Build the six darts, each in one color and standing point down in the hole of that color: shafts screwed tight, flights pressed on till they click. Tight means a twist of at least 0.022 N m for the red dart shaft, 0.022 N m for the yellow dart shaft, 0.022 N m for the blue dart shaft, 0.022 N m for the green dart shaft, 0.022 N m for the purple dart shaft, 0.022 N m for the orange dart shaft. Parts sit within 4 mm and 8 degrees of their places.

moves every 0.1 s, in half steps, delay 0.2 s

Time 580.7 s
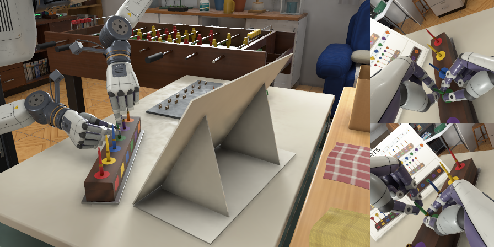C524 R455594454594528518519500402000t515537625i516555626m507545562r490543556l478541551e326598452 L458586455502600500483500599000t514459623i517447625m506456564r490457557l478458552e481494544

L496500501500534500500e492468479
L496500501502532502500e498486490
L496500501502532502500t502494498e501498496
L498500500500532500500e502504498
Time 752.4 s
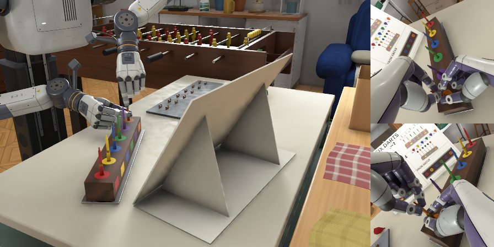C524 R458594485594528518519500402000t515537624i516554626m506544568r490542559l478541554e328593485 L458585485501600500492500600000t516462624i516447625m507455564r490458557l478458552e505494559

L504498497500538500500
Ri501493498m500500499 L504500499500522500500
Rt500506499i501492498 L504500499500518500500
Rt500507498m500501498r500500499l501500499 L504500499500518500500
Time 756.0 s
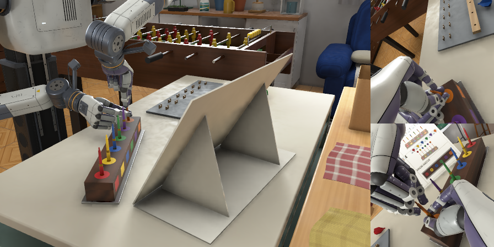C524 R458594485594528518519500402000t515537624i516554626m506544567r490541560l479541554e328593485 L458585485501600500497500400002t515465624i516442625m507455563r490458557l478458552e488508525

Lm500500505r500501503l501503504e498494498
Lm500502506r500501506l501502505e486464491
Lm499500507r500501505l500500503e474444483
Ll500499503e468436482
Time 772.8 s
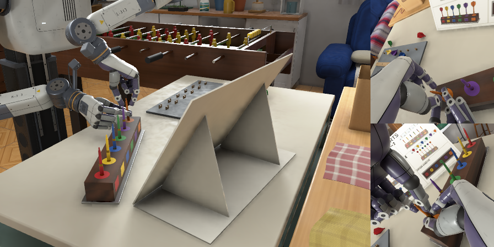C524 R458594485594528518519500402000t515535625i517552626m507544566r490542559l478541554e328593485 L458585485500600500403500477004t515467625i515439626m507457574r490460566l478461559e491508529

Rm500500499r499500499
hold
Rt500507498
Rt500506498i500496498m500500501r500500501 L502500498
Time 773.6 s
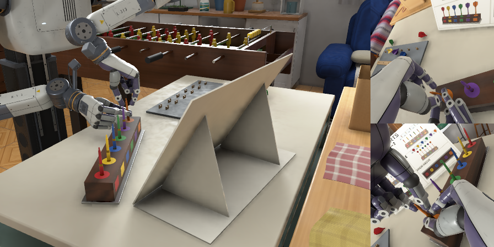C524 R458594485594528518519500402000t515535624i517552626m507544566r490541559l479541553e328593485 L458585485500600500403500477004t515467625i515439626m507457574r490460566l478461559e491508529

Rt501510497i501496498m500500499r500501500 L501502504
Rr500501499l500500499
Rt501509497m500500498
R502500498
Rt500508498i500497499
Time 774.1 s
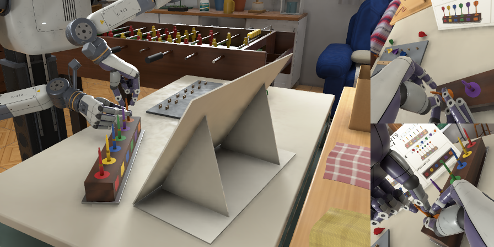C524 R458594485594528518519500402000t515535624i517552626m507545566r490542558l479541553e328593485 L458585486500600500403500477004t515467625i515439626m507457574r490460566l478461559e491508529

R502500500t500507498m500500501
Rt500508498r500500501 L498500502
hold
Rt501510497i501496499 L498500502
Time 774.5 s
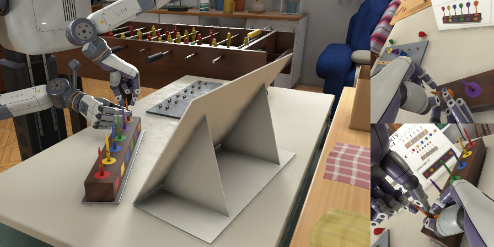C524 R458594484594528518519500402000t515535625i517551625m507544565r490542558l478541553e328593485 L458585486500600500403500477004t515467625i515439626m507457574r490460566l478461559e491508529

Rm500500499r500501500
hold
hold
Lt500495500i501505500
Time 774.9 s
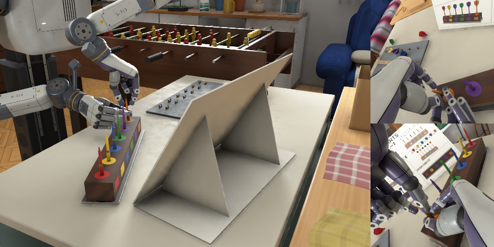C524 R458594484594528518519500402000t515536624i517552626m507545565r490542558l478541553e328593485 L458585486500600500403500477004t515467625i515439626m507457574r490460566l478461559e491508529

hold
Lt500495500i501506500
Lt500495500i501506500
Lt500500499i500505500
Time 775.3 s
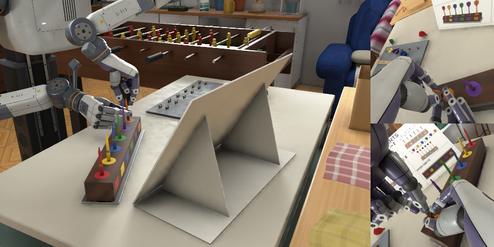C524 R458594484594528518519500402000t515536624i517552626m507545565r490542558l478541553e328593485 L458585486500600500403500477000t515464625i516443626m507457574r490460566l478461559e491508529

Lt500496499i500503499
Lt501492497i501507497m500500498r500499498l500500498
Lt501489496i501507496m500500497r500500497l501500497
Lt501487496i501507497m500500497
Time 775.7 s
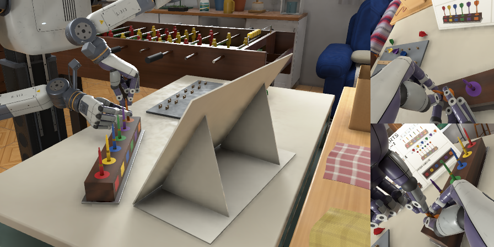C524 R458594484594528518519500402000t515536624i517552626m507545565r490542558l478541553e328593485 L458585486500600500403500477000t515463625i516447626m507457574r490460566l478461559e491508529

Li502509497m500500497r500500497l501499497
L500500498500522500500t501489497i502510497m500500497r500500497
L502500498500566500500t501493499i502508498m500500497l500500498
L504500499500600500500t502497500i500505498m500500497r500499497l500500498e527456541
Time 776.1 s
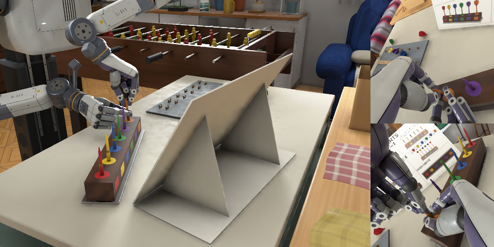C524 R458594484594528518519500402000t516536624i517553626m507545565r490542558l478541553e328593485 L458585486500600500402500478000t515460624i517446626m507457570r490460562l479460556e491508529

L502500500500614500500t502496499i500506498r500499498l500499498e539464561
L500500498500614500500t502495498m500499498e552488583
L498500498500612502500t502494498i501508497m500499498r500499499
L498500498500614502500t502494498m500499498r500499498l500499499e542472595
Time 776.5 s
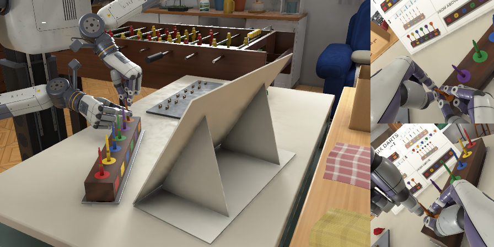C524 R458594484594528518519500402000t516537624i517553626m507545565r490542557l478541553e328593485 L458585486501600500411501546000t514457624i516447626m507457567r490459559l479460553e496501537

L496500499500614500500t502494498i502511496m500499498
L494500499500612502500t502493498m500499498r500499498l500499498e517454572
L494500501500608502500e499438545
L492500502501594504500t503494498e479424506
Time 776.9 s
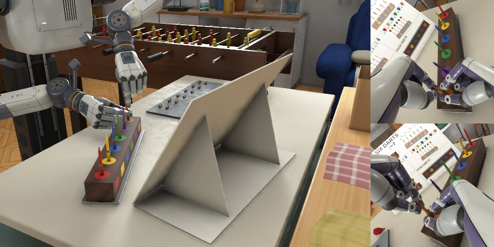C524 R458594484594528518519500402000t516537624i517553626m507545565r490542557l478541553e328593485 L459585485502600500472500596000t513456623i516446626m507455564r490458557l478458552e505497556

L492500502501562504500m500500499r499499499e470432482
L492500502501536504500e472450475
L493500504500524502500e477464478
L493500504500522502500
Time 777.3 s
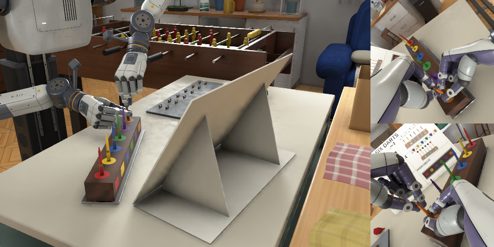C524 R458594484594528518519500402000t516536624i517552626m507545565r490542558l478541553e328593485 L459585485501600500528500596000t512455623i516446626m507455563r490457556l478458551e502483559

L495500503502522502500
L496500501502522502500
L496500499500522502500
L496500501500520502500i502512496e482486481
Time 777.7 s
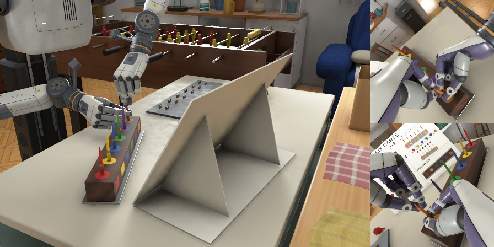C524 R458594485594528518519500402000t515535624i517551626m507545565r490542558l478541553e328593485 L459585485501600500544500590000t512455623i516447626m507455563r490457556l478458551e497476555

L496500503500522502500e494498491
L496500503502540502500t504493498e500508492
L496500501502574500500e507526486
L496502501504602499500t504493498e516550480
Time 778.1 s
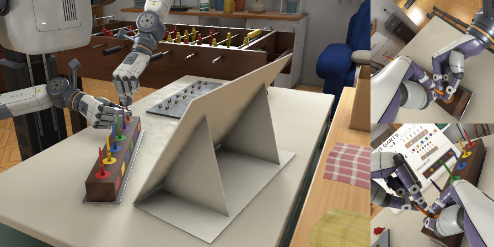C524 R458594485594528518519500402000t516535624i517551626m507545565r490542558l478541553e328593485 L458585485500600499559501581000t511456623i516447626m507455563r490457556l478458551e493473551

L496502503504612499500e524574479
L498502502502612502500e525592474
L500502502502612502500e518602468
L502502502502614500500t505493498e506606458
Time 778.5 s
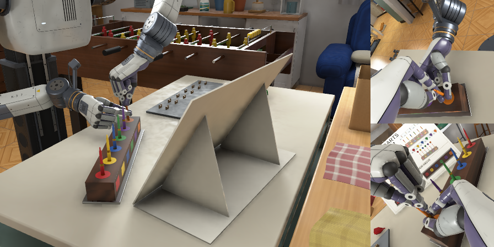C524 R458594485594528518519500402000t516535625i517551625m507545565r490542558l478541553e328593485 L457585485501600499598499522000t511455623i516447626m507455563r490457556l478458551e497482548

L504502501502612498500e482574442
L502502502502612498500
L500502500504612497500
L500502500504612499500t506494498i502510496
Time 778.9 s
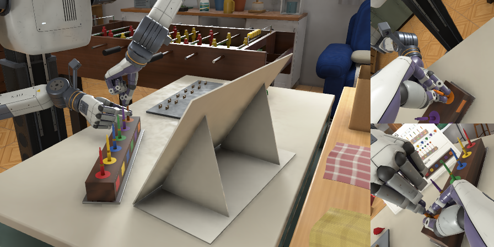C524 R458594485594528518519500402000t516535625i517551626m507545565r490542558l478541553e328593485 L457585485500600499583499444000t510455623i516447626m507455563r490457556l478458551e498501540

L502502502502612500500t505497500i501507498m500500501e462514453
L502500502502588500500m500501502r500501502l501501502e481522475
L500500500500546500500t505498500i501506498m500501503r500501503
L502500498500512500500t504496499i501506498m500501503l501501502
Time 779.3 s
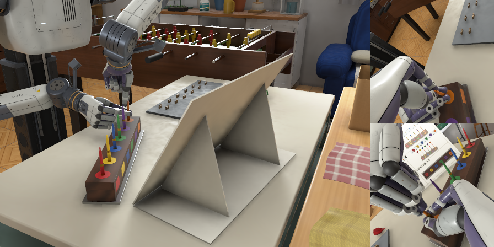C524 R458594484594528518519500402000t516535625i517553626m507545565r490542557l478541553e328593485 L457585486500600500527500404000t510456623i517448626m507455563r490457556l478458551e489503527

R502502500 Lt504497499i501504499l500501502
Lt504494498i500504498
Lt504495499i500503499m500500501r500500501
Lt504501500i499498500m500500504r500501503l500500502
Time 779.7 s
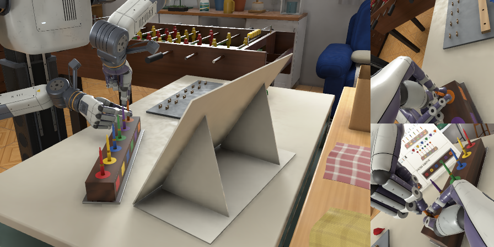C524 R458594484594528518519500402000t516536624i517554626m507545565r490542557l478541553e328593485 L457585486500600500507500400000t511458624i517450625m507456566r490458559l478459554e488505526

L502502500500500500500t504508500i499492500m500500506r500501505
Lt504510501i499489501m500500506r500500504l501502503
Lt504510500i499491500m500500504r500499503l501502503
Lt504509501r500500502l501501503
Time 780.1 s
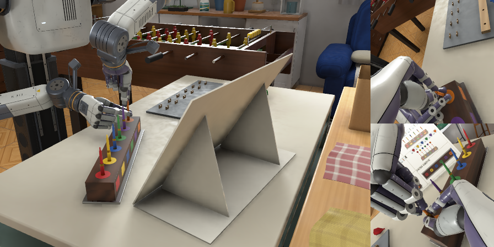C524 R458594484594528518519500402000t516536624i517554626m507545565r490542557l478541553e328593485 L457585486500600500507500400000t512458624i517448625m507456570r490459562l478460555e488505526

Lt503505500
L500500500t501501500
Lt500498500r500501501l500500501e495492495
Lt499497500e488474492
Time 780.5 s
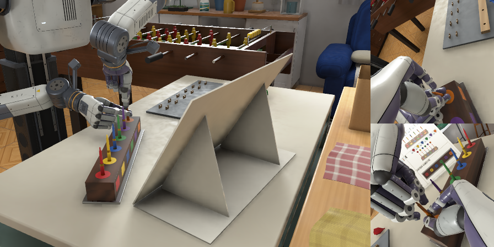C524 R458594485594528518519500402000t516537624i517553626m507545565r490542557l478541553e328593485 L457585486500600500507500400007t516470624i516439625m507456574r490459565l479461559e488505526

Lt499498500e476456484
Le470446484
L500500500500484500500
L500500498500442500500
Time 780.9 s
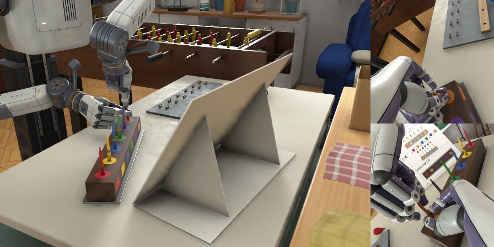C524 R458594485594528518519500402000t516537624i517553626m507545565r490542557l478541553e328593485 L457585486500600500507500400005t515467624i516439625m507456574r490460566l478461560e485500524

L502500500498404500500
L504500499498386500500
L502500500500386502500e552496563
L502500498500384502500
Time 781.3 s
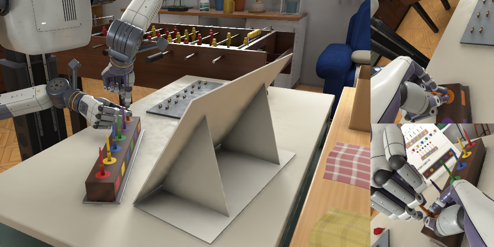C524 R458594484594528518519500402000t516537624i517553626m507545565r490542557l478541553e328593485 L457585486501600500551499414005t515467624i516439625m507456574r490460566l478461560e487497527

L502500498498384500500
L502500500498384500500
L502500502498386502500
L502500500498384502500e518450568
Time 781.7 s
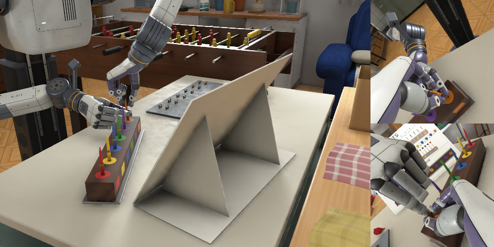C524 R458594484594528518519500402000t516537624i517553626m507545565r490542557l478541553e328593485 L457585485501600500598499478005t515467624i516439625m507456574r490460566l478461560e497496540

L502500500498384500500
L500498500498384500500
L500498502498398500500
L502498502498434500500
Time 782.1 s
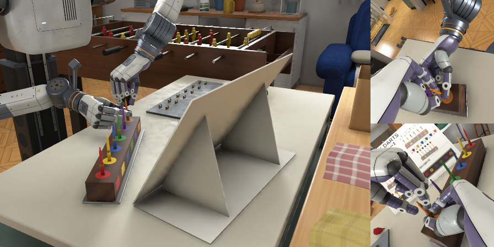C524 R458594484594528518519500402000t516537624i517553626m507545565r490542557l478541553e328593485 L458585485501600501583499556005t515467624i516439625m507456574r490460566l478461560e501486553

L502500500498466500500
L502502500500480500500
L500500498500482500500
L500500498498482500500e493492497
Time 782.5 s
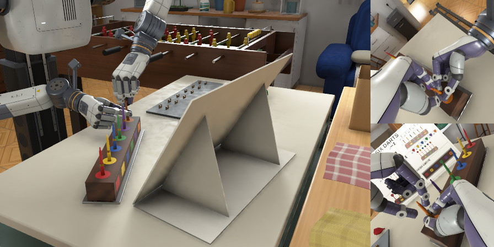C524 R458594484594528518519500402000t516537624i517553626m507545565r490542557l478541553e328593485 L458585485500600500551500586005t515467624i516439625m507456574r490460566l478461560e495474552

L500500500500482500500e501500504
L502502502502482500500
L502502502502482500500
L500500502500480498500
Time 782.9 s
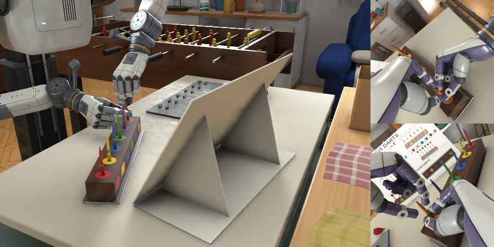C524 R458594484594528518519500402000t516537624i517553626m507545565r490542557l478541553e328593485 L458585485500600499541501591005t515467624i516439625m507456574r490460566l478461560e493473551

L500500500500480500500
L500500500500482500500
L502500498500468500500
L500500498498432500500e511522496
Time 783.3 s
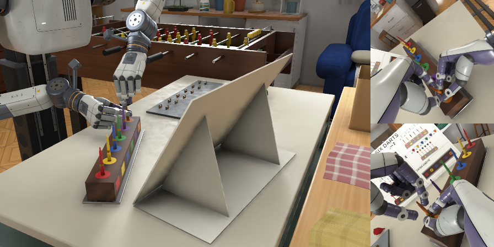C524 R458594484594528518519500402000t516537624i517553626m507545565r490542557l478541553e328593485 L458585486500600500528500596005t515467624i516439625m507456574r490460566l478461560e493472551

L500500500498400500500e522550489
L503502504500388500500e523572475
L500502502500388500500e521596461
L498502500500386500500e519626455
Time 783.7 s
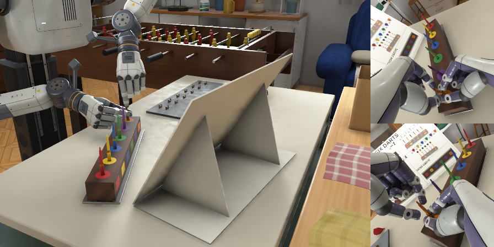C524 R458594484594528518519500402000t516537624i517553626m507545565r490542557l478541553e328593485 L458585485500600499484501599005t515467624i516439625m507456574r490460566l478461560e495477550

L500502502502386500500e501620445
L500502502502386500500
L498502500500384500500e461556430
L498502498500386500500e459534439
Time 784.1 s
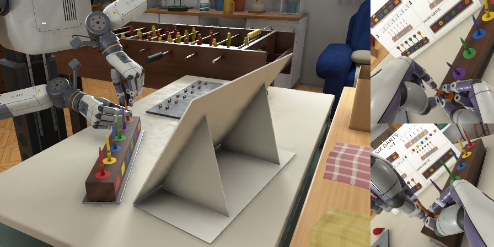C524 R458594484594528518519500402000t516537624i517553626m507545565r490542557l478541553e328593485 L458585486500600500412500548005t515467624i516439625m507456574r490460566l478461560e498498542

L500502498500402498500
L500500498502444498500
hold
hold
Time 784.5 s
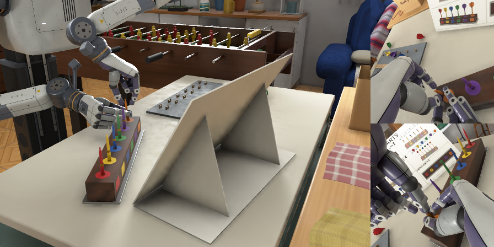C524 R458594484594528518519500402000t516537624i517553626m507545565r490542557l478541553e328593485 L458585486501600500403501477005t515467624i516439625m507456574r490460566l478461560e491507530

Rt499507498
Rt500503499i500498499
Rt500499500i500501500
Rt500497500i500503500
Rt500496500i499507501
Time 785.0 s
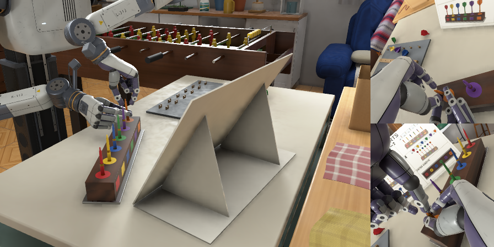C524 R458594484594528518519500402000t516537624i517553626m507545565r490542557l478541553e328593485 L458585486501600500403501474005t515467624i516439625m507456574r490460566l478461560e491509529

Rt500492500i498514500m500499503r500498503l500500502
Rt500491499i498517498m500500506r500498505
Rt500496500i499510498m500499507r500499505l501497503
Rt499502500i499502499r500499506l501498503
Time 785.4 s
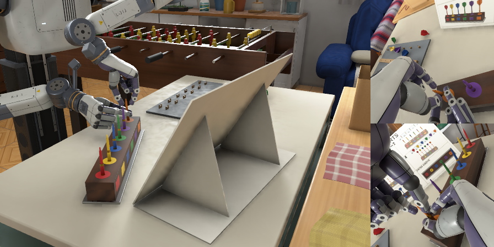C524 R458594484594528518519500402004t516532624i516556627m507544565r490542558l478541553e328593485 L458585486501600500403501474005t515467624i516439625m507456574r490460566l478461560e491509529

Ri500497501m500499503r499500506l501499503
Rm500500502r499500507l500500502
Rr499501506l500500502
Rr500502506
